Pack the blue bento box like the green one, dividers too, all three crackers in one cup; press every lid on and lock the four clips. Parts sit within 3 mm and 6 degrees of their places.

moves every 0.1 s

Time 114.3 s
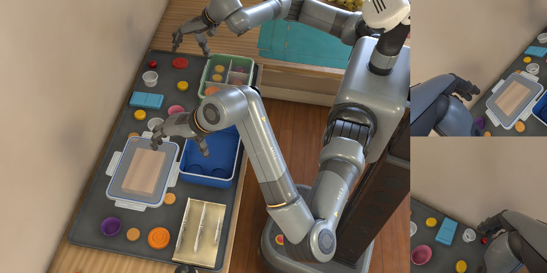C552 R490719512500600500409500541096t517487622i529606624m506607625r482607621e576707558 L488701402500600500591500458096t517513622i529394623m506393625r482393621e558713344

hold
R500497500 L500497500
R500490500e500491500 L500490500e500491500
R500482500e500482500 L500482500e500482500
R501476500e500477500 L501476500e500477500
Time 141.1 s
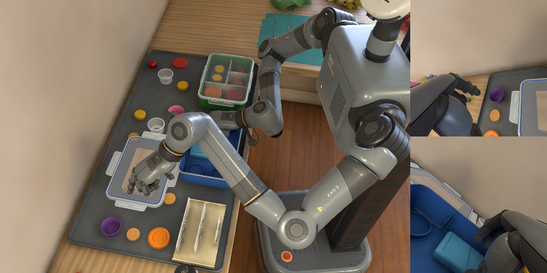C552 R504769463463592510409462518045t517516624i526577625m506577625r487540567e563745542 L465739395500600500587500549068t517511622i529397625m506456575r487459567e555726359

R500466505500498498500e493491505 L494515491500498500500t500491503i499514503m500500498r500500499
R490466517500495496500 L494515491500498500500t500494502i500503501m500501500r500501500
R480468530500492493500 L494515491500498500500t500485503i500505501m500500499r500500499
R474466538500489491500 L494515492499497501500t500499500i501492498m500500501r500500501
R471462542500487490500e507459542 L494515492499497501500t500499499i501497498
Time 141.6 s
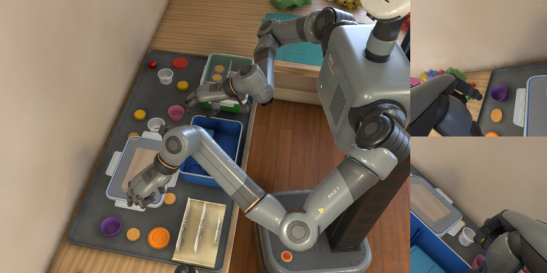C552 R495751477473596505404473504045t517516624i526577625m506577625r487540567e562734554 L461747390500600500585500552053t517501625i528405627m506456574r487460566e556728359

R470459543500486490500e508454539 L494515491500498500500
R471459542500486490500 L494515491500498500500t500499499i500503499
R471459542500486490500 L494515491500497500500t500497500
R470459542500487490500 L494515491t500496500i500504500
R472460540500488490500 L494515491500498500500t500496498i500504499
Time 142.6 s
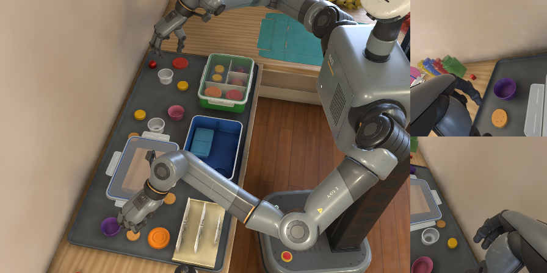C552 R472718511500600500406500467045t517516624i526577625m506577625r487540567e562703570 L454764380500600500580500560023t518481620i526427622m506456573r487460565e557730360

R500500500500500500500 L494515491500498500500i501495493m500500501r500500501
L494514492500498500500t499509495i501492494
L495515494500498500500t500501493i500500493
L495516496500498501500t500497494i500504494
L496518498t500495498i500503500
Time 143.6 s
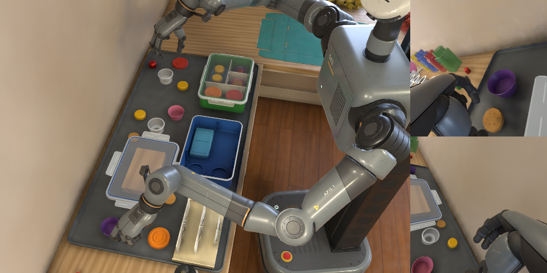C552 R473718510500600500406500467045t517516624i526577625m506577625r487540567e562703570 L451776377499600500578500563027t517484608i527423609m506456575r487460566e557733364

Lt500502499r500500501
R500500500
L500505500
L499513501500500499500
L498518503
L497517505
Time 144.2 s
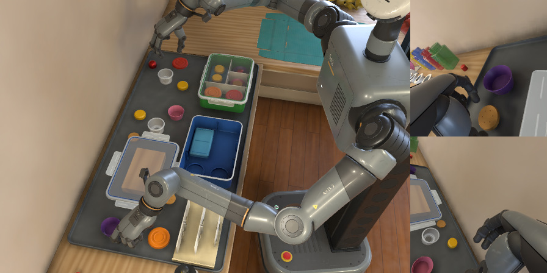C552 R473718510500600500406500467045t517516624i526577625m506577625r487540567e562703570 L450781378500600500578500563029t517485608i527422609m506456575r487460567e556734366

L498512505
L499505502
hold
hold
hold
Lt500495500i499505500
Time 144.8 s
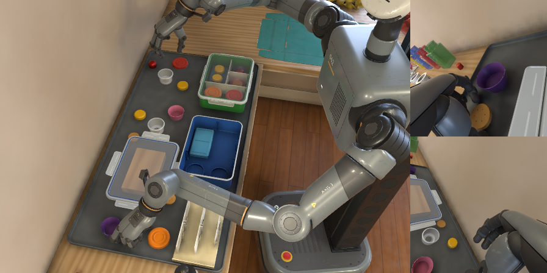C552 R473718510500600500406500467045t517516624i526577625m506577625r487540567e562703570 L450783379500600500578500563029t517485608i527423609m506456575r487460567e556734367

L500500499
hold
Lt500497500i499505500
L501501500
Lt500502500i500500501
Lt500500499i500501499m500500499r500500499
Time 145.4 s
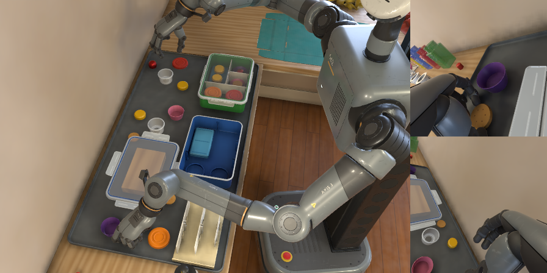C552 R473718511500600500406500467045t517516624i526577625m506577625r487540567e562703570 L450783379500600500578500563022t517481608i526429609m506456575r487460567e556734367

Lt501498499i500503499m500500497r500500497
hold
Lt501497500i500504500m500500497r500500497
Lt500497500m500500497r500500497
L501497499i500504499m500500497r500500497
L502490496m500500497r500500497
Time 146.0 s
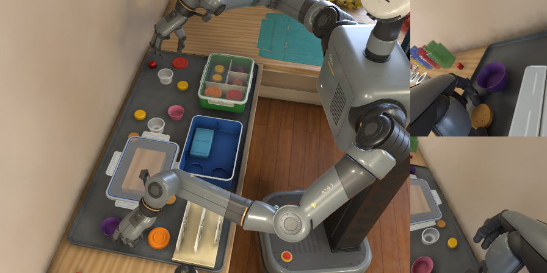C552 R473718511500600500406500467045t517516624i526577625m506577625r487540567e562703570 L450783379500600500578500563020t517479608i526430609m506456570r487460561e556734367

L503484495t500496499i499504499m500500497
L504479497500501500500
L505479506500504500500t501498499i500503499m500500498r500499499
L505479520500507500500r500499500
L507481535500511500500m500500501r500499501
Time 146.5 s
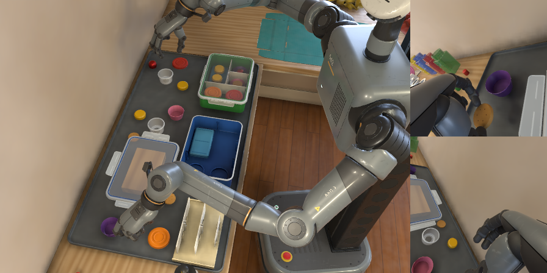C552 R473718510500600500406500467045t517516624i526577625m506577625r487540567e562703570 L452773381500600500581500559019t517479608i526430609m506456566r487459559e557733364

L509483547500515500500
L510488554500516500500e496501506
L510494558500517500500e495501509
L511499560500517499500e494503513
L512500560500517499500e494503516
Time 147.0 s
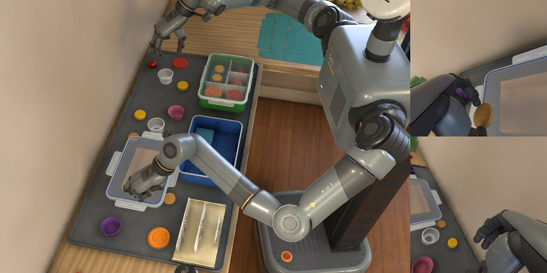C552 R473718510500600500406500467045t517516624i526577625m506577625r487540567e562703570 L458768410500600499595500532019t517478608i526430609m506456568r487458560e555734368

L511499559500517500500e493502517
L511499560501517500500e492501518
L512500559501517500500
L512500560501517500500
L511500559500517500500
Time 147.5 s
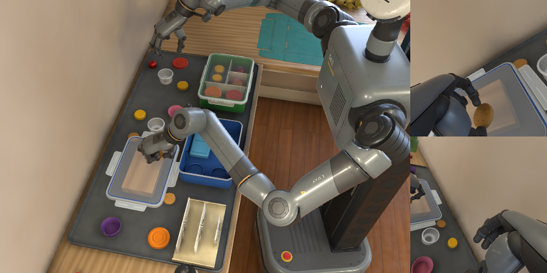C552 R473718510500600500406500467045t517516624i526577625m506577625r487540567e562703570 L464768442500600500600500501019t517478608i526430609m506456568r487458560e551735379

L511499559500517500500
L511500559501517500500
L511500559501517500500e490492527
L512499559500517500500
L512499559500517500500
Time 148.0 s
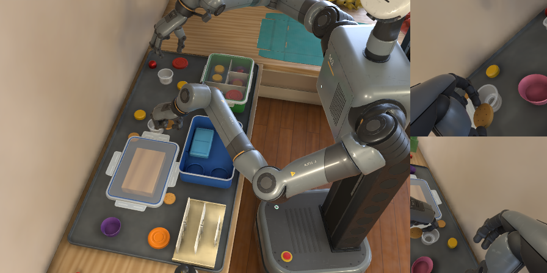C552 R473718510500600500406500467045t517516624i526577625m506577625r487540567e562703570 L470768474500600499595499469019t517478608i526430609m506456568r487458560e545732394

L511500555501516500500t500498500i500504499
L509500546501513500500
L507504532501509501500t500497499i500505498m500500499r500500499
L504510518501505501500m500500498
L501511508500503500500r500499498
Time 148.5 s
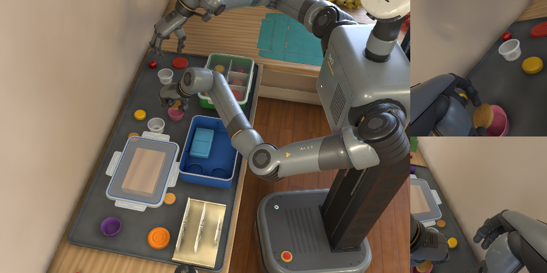C552 R473718511500600500406500467045t517516624i526577625m506577625r487540567e562703570 L474770496500600500586500450019t516479608i526430609m506456567r487458560e544729408

L500506502t501498499i500503499r500500499
Lm500500501r500500501
Lm500500502
hold
L500502499499500504500
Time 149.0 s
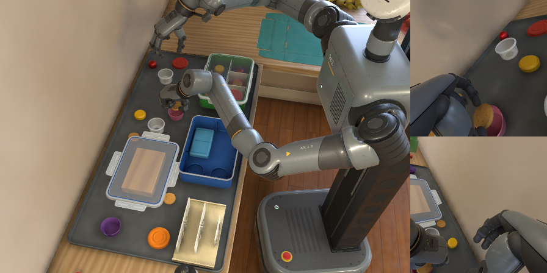C552 R473718511500600500406500467045t517516624i526577625m506577625r487540567e562703570 L474771497500600500586500449019t517479608i526430609m506456568r487458560e544729409

L500506498496500512500
L500509498496499513500
L500510499
L500508500t500499500i500502500
L500505500t499500500i500501500
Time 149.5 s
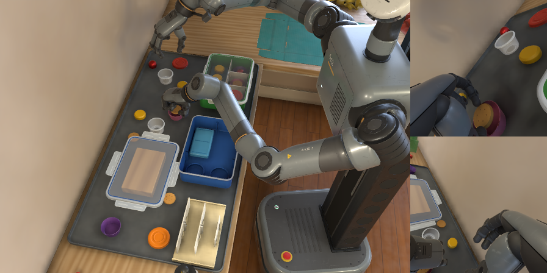C552 R473718510500600500406500467045t517516624i526577625m506577625r487540567e562703570 L473776496487599495586509449019t517478608i526430609m506456568r487458560e546732407

Lt500501500i500499500
Lt500502500i500498500
Lt500503500i500497500
Lt501506500i501493500m500500503r500501503
Lm500500505r500501505
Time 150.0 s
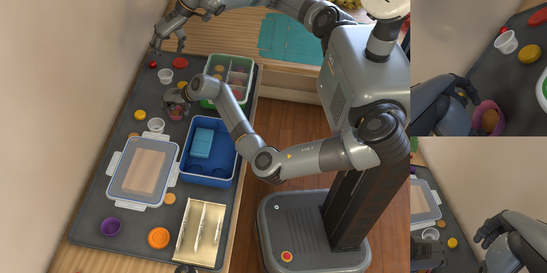C552 R473718511500600500406500467045t517516624i526577625m506577625r487540567e562703570 L473776496487599495586509449024t516482608i526426610m506456569r487459561e546732407

Lm500500505r500501505
Lt500501500m500500504
Lr500500502
hold
hold
Rt500499500i500501500m500499499
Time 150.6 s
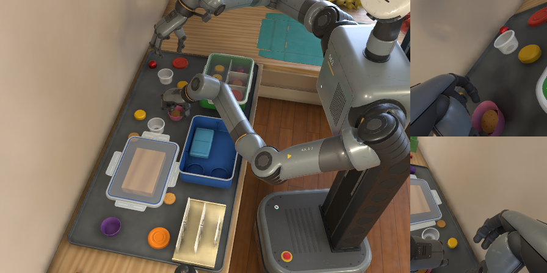C552 R473718511500600500406500467045t517516624i526577625m506577625r487540567e562703570 L473776496487599495586509449029t517485608i527422609m506456574r487459566e546732407

Rt500493501i501508502m500490495
Rt500483501i502518502m500477481
Rt500476499i502522500m500471464
Rt500479497i502518497m500479460
Rt500487497m500491471
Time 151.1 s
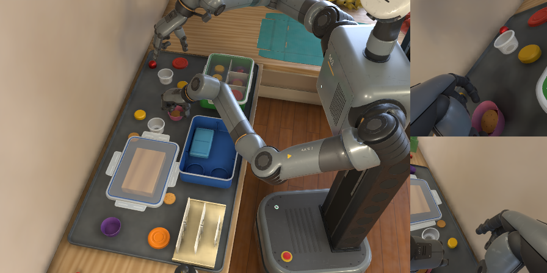C552 R473718511500600500406500467064t517493623i528601625m506546589r487540567e562703570 L473776496487599495586509449029t517485608i527422609m506456575r487459566e546732407

hold
hold
hold
hold
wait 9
L500491499
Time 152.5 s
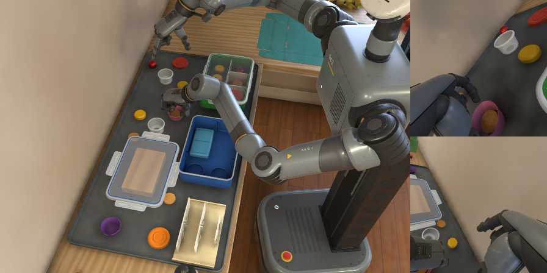C552 R473718511500600500406500467071t517487622i529605624m506544575r487540567e562703570 L473776496487599495586509449029t517485608i527422609m506456575r487459566e546732407

L500481499e494492496
L501472499
L502469496
L503470484500499500500
L505476470500497499500
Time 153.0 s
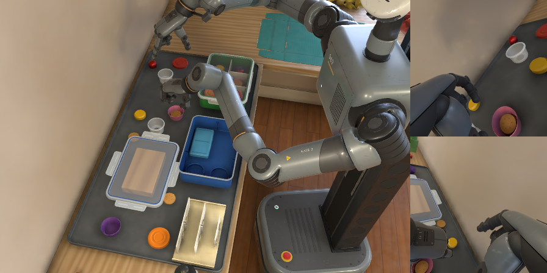C552 R473718511500600500406500467071t517487622i529605624m506544575r487540567e562703570 L474762493486599495586509449029t517485608i527422609m506456575r487459566e543728403

L508484454500496498500
R500501498 L511489443501495498500e509509452
R498506492500503500500 L512493438501495498500e513509449
R496513485500507500500 L512494437501495498500e518508450
R493523476500511500500 L512495436501494497500
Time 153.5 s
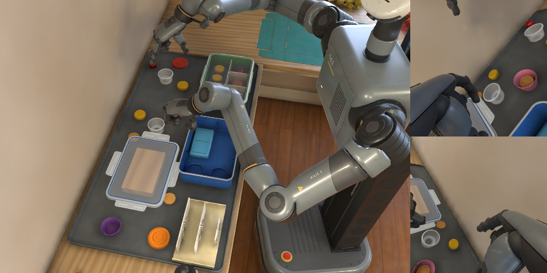C552 R471722506500600500403500474071t517487622i529605624m506544575r487540567e560705569 L480755461490599497590508458029t517485608i527422609m506456575r487459566e549733379

R490530468500514500500 L512494436500494497500
R489535462500516500500 L512495437500495497500
R488538459500517501500 L513495436501495498500
R488539459501518501500 L513495436501495498500e532494457
R488538459500518500500 L512494437500495497500
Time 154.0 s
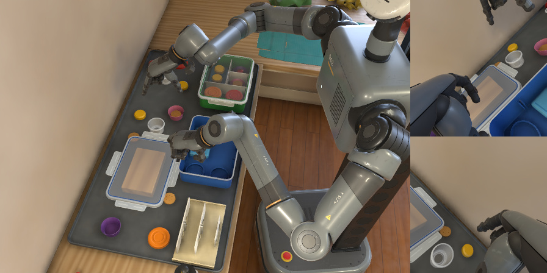C552 R465742485501600500400501505071t517487622i529605624m506544575r487540567e548716554 L487752427494600497594505467029t517485608i527422609m506456575r487459566e565734354

R488538459500518500500 L512494437500494497500
R489538461500517501500 L513494436501494498500
R492536469500514501500 L513494436501495498500
R494533479500510501500 L513494438501495498500
R497528489500506500500 L512494442500495498500
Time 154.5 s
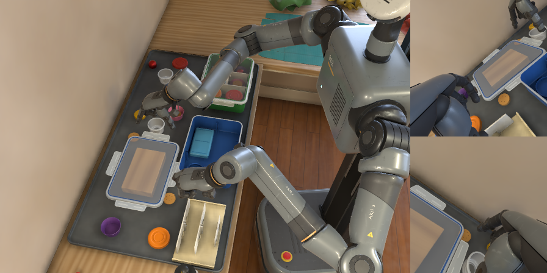C552 R460761469500600500405500530071t517487622i529605624m506544575r487540567e539726534 L494749393497600499597502477029t517485608i527422609m506456575r487459566e587727337

R499522496500502500500 L511495447500495498500
R500512500 L508496459500497498500
R500505501 L505497472500498499500
R500500500 L503499485
Re499497502 L501500495
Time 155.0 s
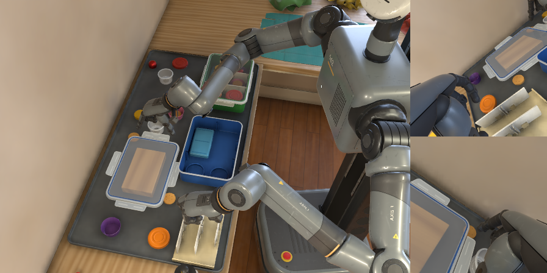C552 R460765468500600500405500531071t517487622i529605624m506544575r487540567e540728533 L498747377499600500598501481029t517485608i527422609m506456575r487459566e599721331

hold
hold
R500500500
hold
hold
R500499499
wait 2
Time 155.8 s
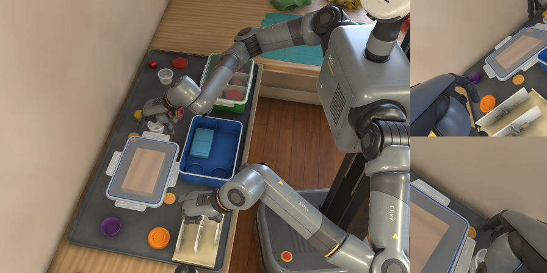C552 R460765468500600500405500531071t517487622i529605624m506544575r487540567e539727533 L497747377499600499598501481029t517485608i527422609m506456575r487459566e599721331

hold
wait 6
R500510501
R500519502
R500521502
R500517501
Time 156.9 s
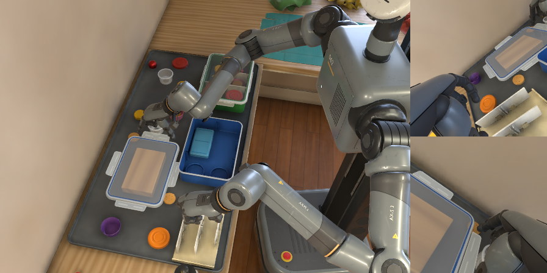C552 R460772469500600500405500531071t517487622i529605624m506544575r487540567e541729533 L497747377499600499598501481029t517485608i527422609m506456575r487459566e599721331

R500511501
hold
R500500500
Rt500509502i500497501
Rt500512502i500495501
hold
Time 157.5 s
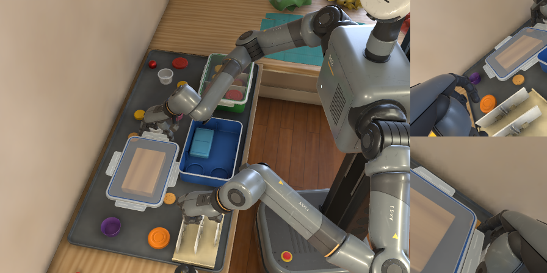C552 R460774469500600500405500531063t517493623i529602625m506544575r487540567e541730532 L497747377499600499598501481029t517485608i527422609m506456575r487459566e599721331

Rt500502501i500499500
Rt501507502i500496501m500500498r500500499
Rt501514502i500491502m500500497r500500497
Rt501518502i500489502m500500497
Rm500500497r500500497
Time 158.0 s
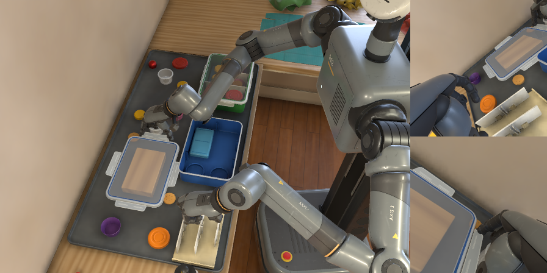C552 R460774469500600500405500531061t516494623i528599626m506544573r487540564e541730532 L497747377499600499598501481029t517485608i527422609m506456575r487459566e599721331

Rt501515502m500500497r500500497
R500500500500499500500m500500497r500500497
hold
Rt502515502m500500497r500500497
R495500501
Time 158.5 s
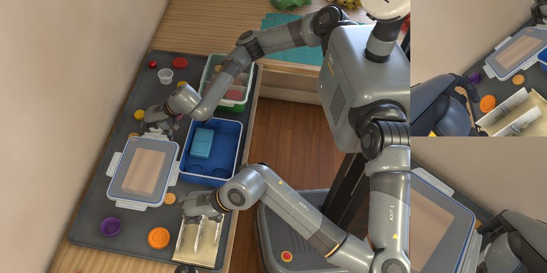C552 R460774469500600500405500530061t516494623i528598626m506544568r487540560e541730533 L497747377499600499598501481029t517485608i527422609m506456575r487459566e599721331

R489499502
R486499502m500500497r500501498
R487500502t502512502i500494501m500500498
R493500502t500498500i500504499m500500501r500500501 L500500500
Rt499484498i502515497m500500506r500499505
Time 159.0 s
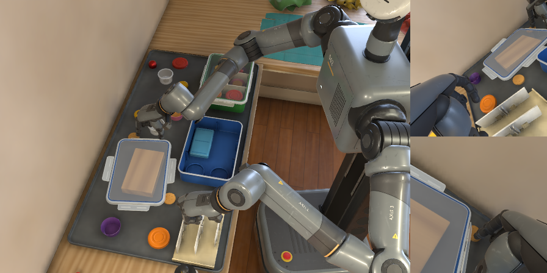C552 R454774470500600500405500530045t517505625i527588628m506544565r487541558e539729531 L497747377499600499598501481029t517485608i527422609m506456575r487459566e599721331

Rt500482497i502516496m500499507r500499506
Rt500489497i501512497m500500506r500499506
Rm500500504r500500504
Rr500500503
hold
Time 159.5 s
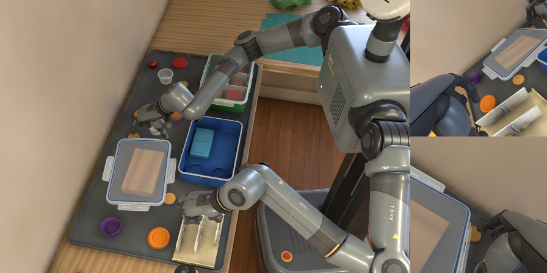C552 R454774470500600500405500530070t517487622i529605624m506544574r487540566e540729531 L497747377499600499598501481029t517485608i527422609m506456575r487459566e599721331

Ri500501500m500500501
hold
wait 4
R500499500
R500492500
R500485500
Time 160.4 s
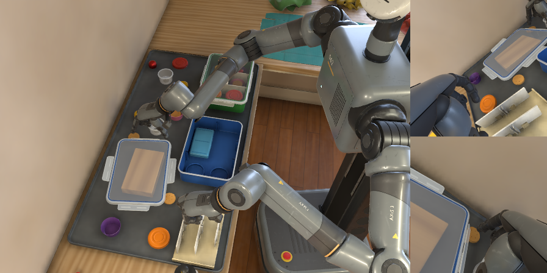C552 R454771470500600500405500530070t517487622i529604624m506544575r487540567e539728531 L497747377499600499598501481029t517485608i527422609m506456575r487459566e599721331

R500483500e496492502
R500485500e496492502
R500490500
hold
hold
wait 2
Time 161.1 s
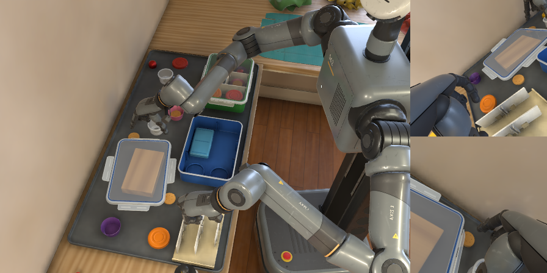C552 R454766470500600500405500530070t517487622i529604624m506544575r487540567e538726531 L497747377499600499598501481029t517485608i527422609m506456575r487459566e599721331

hold
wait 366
R501498505497494499500t500502501i500499500
R501496510493487498500t500505502i500497501
R501497514491485498500
R502499515491485499500t500504501
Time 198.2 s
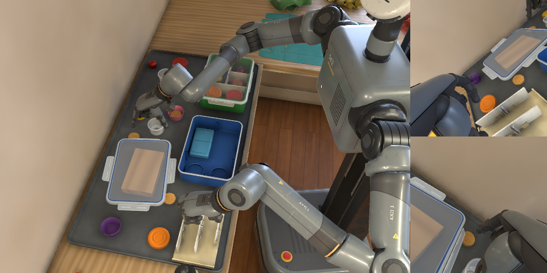C552 R455765474503600490401504513064t517491623i528601625m506544575r487540567e541725539 L497747377499600499598501481029t517485608i527422609m506456575r487459566e599721331

R502499513491485499500t500503501i500498500
R501499512491485498500t500505501i500496501m500500499r500500499
R501500513491485498500t500502500i500500499m500501500r500501500
R501501514491485498500t500504500i500498499m500500501
R501501514492485499500t500503499i500497498m500500501r500500501
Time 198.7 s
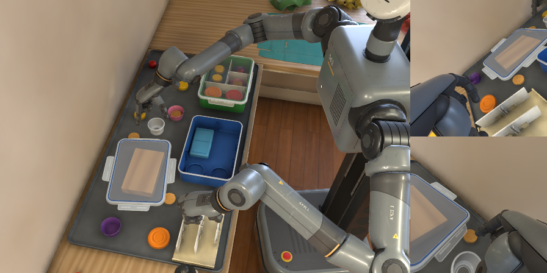C552 R456765480511597476402507483055t517497624i528593627m506544575r487541566e548724549 L497747377499600499598501481029t517485608i527422609m506456575r487459566e599721331

R501503513492486499500t500503500i500496498
R500505512491486498500t500504500
R500504511492486498500t500505500i500501499
R500503507495491499500t500501500i500499500m500500499
Rt500505500i500494500m500500498r500500499
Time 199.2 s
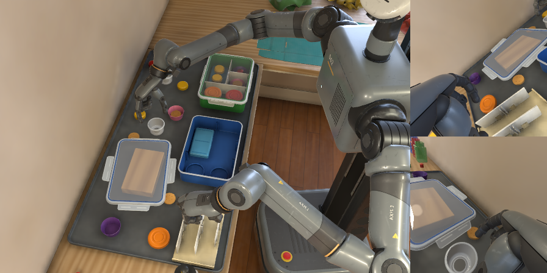C552 R456767485519593467408505462049t517502624i527590625m506544575r487540567e549722552 L497747377499600499598501481029t517485608i527422609m506456575r487459566e599721331

Rt500501500i500499500m500500499
Rt500507500i500495500m500500499r500500499
R501501499t500501500i500501500m500500501r500500501e500497502
R502507496t500502500i500497500m500500501r500501500
R503514493i500501500r500500501
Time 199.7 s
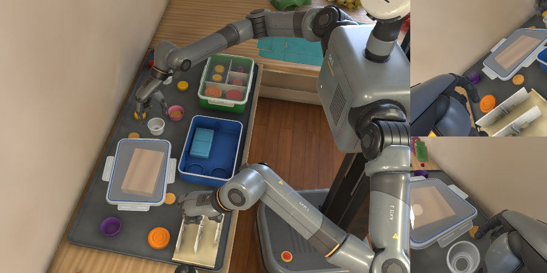C552 R456768484519593468407505462043t517506624i527586625m506544575r487540567e549722553 L497747377499600499598501481029t517485608i527422609m506456575r487459566e599721331

R504517492t500502500i500496500m500500499r500500499
R503515495t499500500i500501500m500500501r500499500
R502509497i500501500m500500501
Rt500499500
hold
Rt501500500i500498500m500500499
Rt500503500i500495500
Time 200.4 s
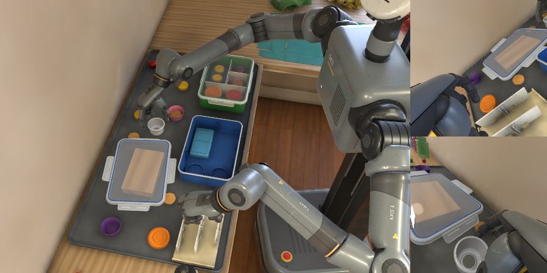C552 R458774482519593467407505462042t517506624i527586625m506544575r487540567e550725551 L497747377499600499598501481029t517485608i527422609m506456575r487459566e599721331

hold
Ri500495500
Rt500502500i500495500
Rt500502500i500495500
Ri500495500
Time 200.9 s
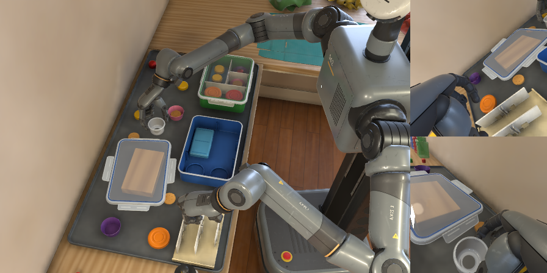C552 R458774482519593468407505462036t517509624i526579625m506544575r487540567e550725551 L497747377499600499598501481029t517485608i527422609m506456575r487459566e599721331

Rt500501500i500497500
Rt500504500i500496499m500500497r500500498
Rr500500497
Rt501506500i500495500m500500497r500500497
Rm500500497r500500497
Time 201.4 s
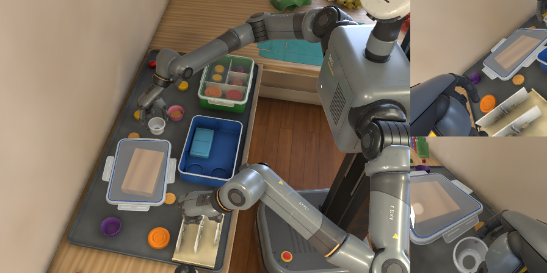C552 R458774482519593468407505462034t517510624i526577625m506544572r487540564e550725551 L497747377499600499598501481029t517485608i527422609m506456575r487459566e599721331

Ri500495500m500500497r500500497
R500498500m500500497
R499490503t500506500m500500497r500501498
R497480506
R499473504
